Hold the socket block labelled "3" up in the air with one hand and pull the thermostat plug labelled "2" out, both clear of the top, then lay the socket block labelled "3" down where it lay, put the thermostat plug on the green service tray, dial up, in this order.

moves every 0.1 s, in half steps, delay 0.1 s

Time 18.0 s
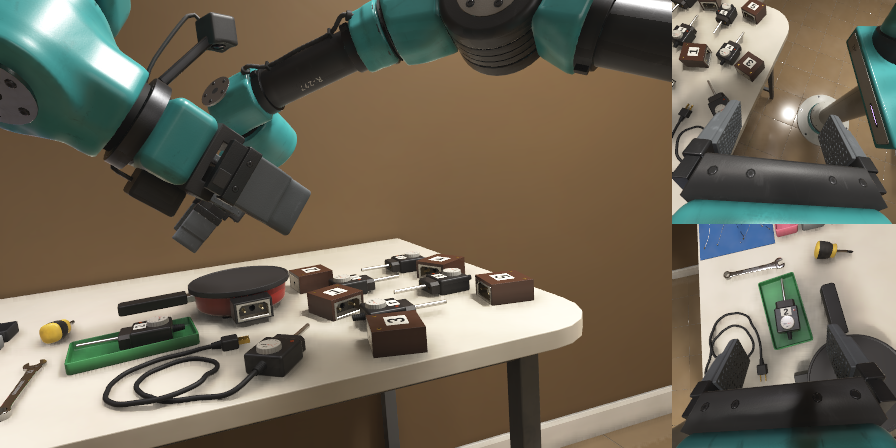C508 R439528432433572479470500595094 L484509354566560545552507415094

hold
hold
hold
hold
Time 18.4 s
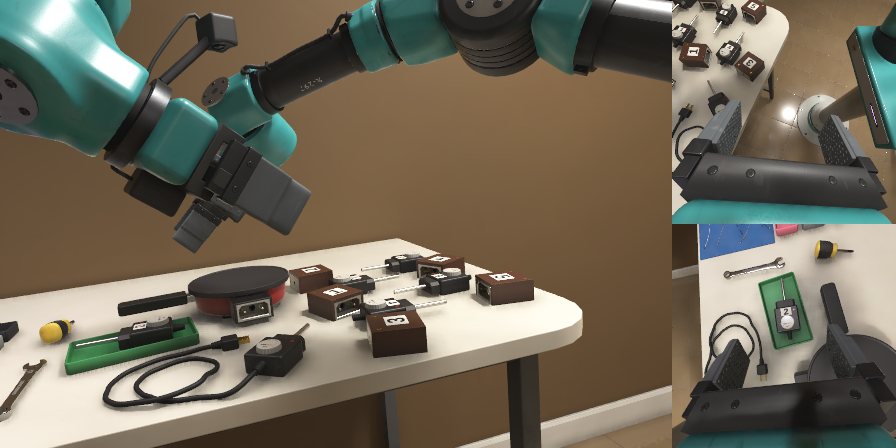C508 R439528432434572479470500595094 L484509354566560545552507415094

hold
hold
hold
hold
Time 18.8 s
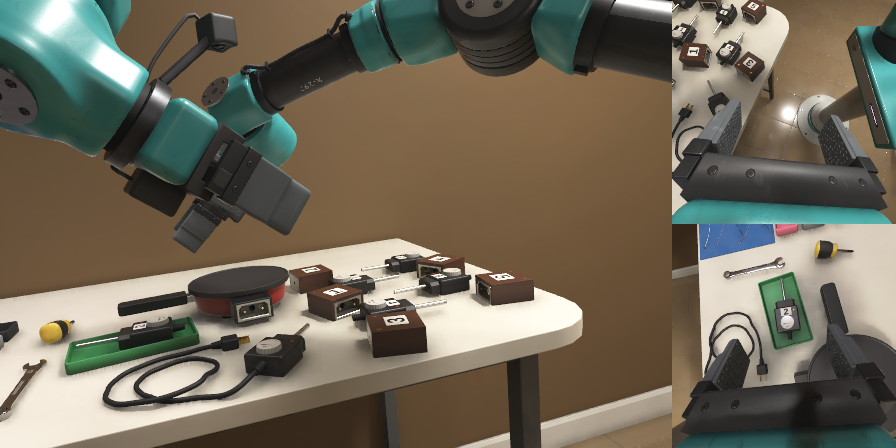C508 R439528432434572479470500595094 L484509354566560545552507415094

done
